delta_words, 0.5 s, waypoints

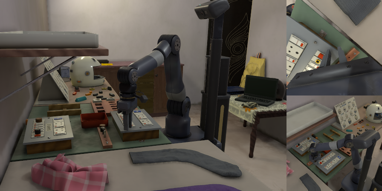R -61 409 1068, 0 100 0, -33 0 -94, 25. Base. Camera 462, 0 25 97, 100 -1 0

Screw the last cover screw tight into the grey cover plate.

R left 30 near 18 ccw 54 B500500500
